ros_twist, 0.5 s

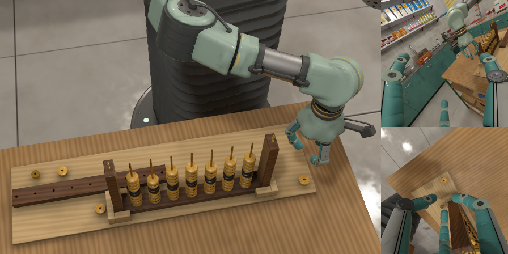R 564 30 988, 0 0 -100, 38 -93 0, 35, tips 0 -26 146, 22 13 147, -22 13 147. L 463 328 1140, 67 -74 -7, -74 -67 -4, 142, tips 0 82 147, 71 -41 147, -71 -41 147. Camera 1042 -401 2013, -50 17 -85, 31 95 0

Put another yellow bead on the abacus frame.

right_twist: {linear: {x: 0.007, y: 0.015, z: -0.162}, angular: {x: 0.00, y: 0.00, z: 0.00}}
right_gripper: {position: 0.035}
right_thumb: {thumb_x: 0.000, thumb_y: 0.000, thumb_z: 0.000}
right_index: {index_x: 0.000, index_y: 0.000, index_z: 0.000}
right_middle: {middle_x: 0.000, middle_y: 0.000, middle_z: 0.000}
left_twist: {linear: {x: 0.000, y: 0.000, z: 0.000}, angular: {x: 0.00, y: 0.00, z: 0.00}}
left_gripper: {position: 0.142}
left_thumb: {thumb_x: 0.000, thumb_y: 0.000, thumb_z: 0.000}
left_index: {index_x: 0.000, index_y: 0.000, index_z: 0.000}
left_middle: {middle_x: 0.000, middle_y: 0.000, middle_z: 0.000}
